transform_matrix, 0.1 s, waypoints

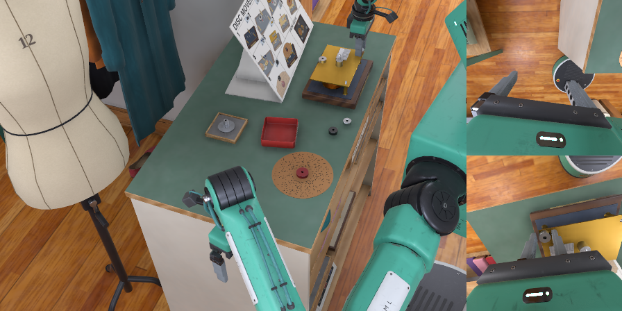R 512 -405 88, -1 0 -100, -17 98 0, 31. L 348 487 224, 0 0 -100, 0 -100 0, 110. Base. Camera -75 965 1209, 44 -52 -73, -82 -57 -9
right matrix: -0.985 -0.175 -0.011 0.512 -0.175 0.985 -0.001 -0.405 0.011 0.001 -1.000 0.088; gripper: 0.031
left matrix: 1.000 0.000 -0.002 0.348 0.000 -1.000 -0.001 0.487 -0.002 0.001 -1.000 0.224; gripper: 0.110
base: 0.000 0.000 0.000

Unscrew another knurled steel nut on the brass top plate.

right matrix: -0.954 0.300 -0.012 0.512 0.300 0.954 0.004 -0.405 0.012 0.000 -1.000 0.088
left matrix: 1.000 -0.001 -0.001 0.348 -0.001 -1.000 -0.001 0.488 -0.001 0.001 -1.000 0.224
